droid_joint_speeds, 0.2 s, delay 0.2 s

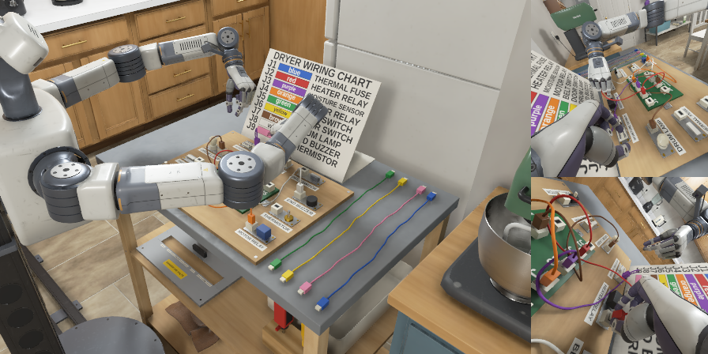R joints 87 29 -82 57 120 -72 -79, 679 -122 58, 19 8 -98, -15 99 6, 4, tips 15 33 124, 16 60 126, 7 44 66, -10 42 58, -22 41 53. L joints 94 19 -85 42 129 -89 -48, 637 93 124, -33 -6 -94, -17 98 0, 10, tips 15 -29 125, 15 -64 125, 6 -43 74, -10 -40 66, -22 -39 59. Torso joints 600. Base. Camera -27 -1065 789, 46 68 -57, 82 -57 -2

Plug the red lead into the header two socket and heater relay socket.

[-0.03, 0.03, 0.03, 0.01, 0.04, 0.03, 0.01, 1.00, 0.000, 0.006, -0.001, -0.001, -0.007, 0.001, 0.000, 0.000, 0.000, 0.000, 0.000, 0.000, 0.000, 0.000, 0.000, 0.00, 0.01, 0.00, 0.01, 0.00, 0.00, 0.01, 0.90, 0.000, 0.000, 0.000, 0.000, 0.000, 0.000, 0.000, 0.000, 0.000, 0.000, 0.000, 0.000, 0.000, 0.000, 0.000, 0.000, 0.000, 0.000, 0.00]
